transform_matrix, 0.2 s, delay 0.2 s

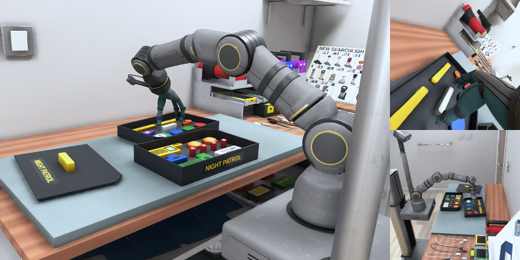R 601 -26 70, 0 0 -100, 10 -99 0, 72, tips 13 -3 105, 18 81 106, 3 81 106. Base. Camera -229 650 360, 69 -66 -29, -68 -73 4
matrix: 0.995 0.102 0.000 0.601 0.102 -0.995 0.004 -0.026 0.000 -0.004 -1.000 0.070; gripper: 0.072; thumb: 0.013 -0.003 0.105; index: 0.018 0.081 0.106; middle: 0.003 0.081 0.106
base: 0.000 0.000 0.000

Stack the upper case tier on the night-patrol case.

matrix: 0.995 0.102 0.000 0.601 0.102 -0.995 0.004 -0.027 0.000 -0.004 -1.000 0.051; index: 0.018 0.082 0.106; middle: 0.003 0.082 0.106
